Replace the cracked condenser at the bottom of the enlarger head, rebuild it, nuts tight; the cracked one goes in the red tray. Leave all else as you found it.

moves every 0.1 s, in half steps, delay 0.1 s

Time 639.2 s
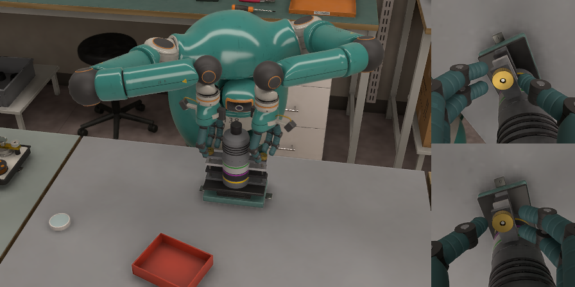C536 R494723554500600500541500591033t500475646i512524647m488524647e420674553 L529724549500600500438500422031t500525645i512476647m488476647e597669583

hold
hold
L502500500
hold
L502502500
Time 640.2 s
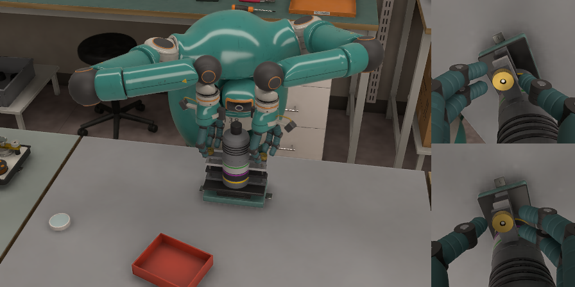C536 R494723554500600500541500591033t500475645i512524647m488524647e420674553 L529724549500600500438500422032t500525646i512476647m488476647e597669583

Rt500512500i500488500m500488500 L496502500t500488500i500512500m500512500
R500504498t500509497i500493498m500493498 L498502500500502500500t500491497i500507498m500507498
Rt500519490i500486493m500485493 Lt500481490i500514493m500513493
Rt500527484i500479489m500477489 Lt500471482i500523488m500522488
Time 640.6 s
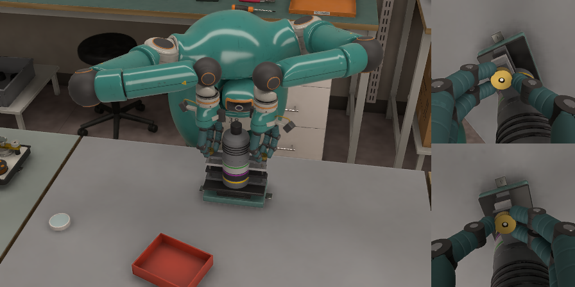C536 R494724553500600500541500591014t500484645i512515647m488516647e420675553 L528724549500600500437500422013t500516646i512485647m488486647e597669583

Rt500525486m500479490 L500500500500498500500t500470481i500523488m500522489
R500498500500496500500t500521489i500483493m500482492 L500498502500494500500t500470481i500523488m500522489
R500498500500480500500e498498500 L500498502500480500500
R500498500500462500500 L500498502500462500500
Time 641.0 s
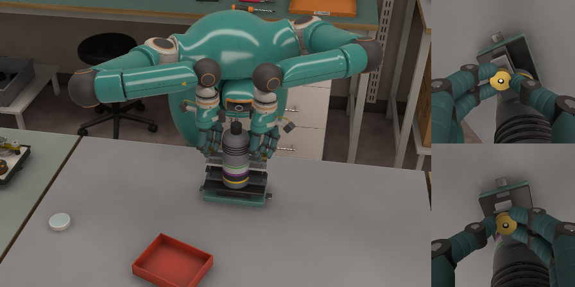C536 R494724553500600500538500592011t500486644i512514646m488514646e420675553 L528724548500600500440500420010t500514644i512487646m488487645e596670582

R500498502500448500500 L500498502502448500500
R500498502500440500500 L500496502502442500500
R500498502500440500500e500506498 L500496502500440500500
R500498502500446500500 L500498502500444500500
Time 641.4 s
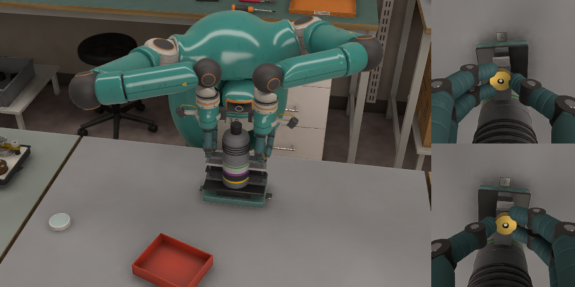C536 R494724553500600500499500600011t500486644i512514646m488514646e420676552 L529725548500600500475500403010t500514644i512487646m488487645e596668583

R500500502500466500500 L500498502500466500500
Rt500517492i500486495m500485494 L500496502500486500500t500477487i500518491m500517492
Rt500506497i500495498m500495498 L498498504t500492497i500506498m500506498
R498498504500504500500t500499500i500501500m500501500 L499498506500502500500t500501500i500499500m500499500
